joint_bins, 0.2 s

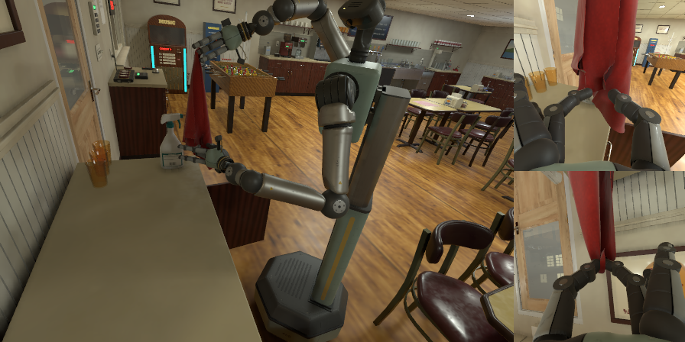R joints 142 -10 -101 88 -53 -9 81, 556 271 1454, 76 45 -47, -49 87 3, 0, tips 0 -5 145, 23 89 140, 0 9 147, -23 78 145. L joints -22 17 33 119 -49 9 119, 509 322 1114, 88 -47 0, -47 -88 -1, 23, tips 0 22 144, 23 -102 129, 0 -18 146, -23 -99 132. Torso joints 871. Camera -28 1111 1562, 31 -81 -49, -90 -41 11

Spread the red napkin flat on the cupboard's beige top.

128 128 128 128 128 128 128 1 128 128 128 128 128 128 128 128 128 128 128 128 134 128 123 128 129 122 129 52 128 136 131 128 125 126 128 115 133 128 127 126 128
